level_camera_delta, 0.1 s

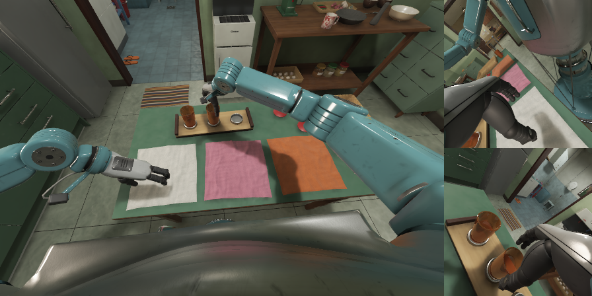R -43 447 467, 0 100 0, -47 0 88, 77, tips 15 0 125, 22 92 125, 4 93 125. L -222 443 141, 0 100 1, -100 0 -10, 75, tips 15 -1 124, 21 -91 125, 4 -92 125. Base. Camera 1345, 0 86 51, 100 0 0

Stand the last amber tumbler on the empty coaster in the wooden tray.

R506472498500500500499t500500500i500500500m500500500 L500500500500500500501t500500500i500501500m500500500 B500500500
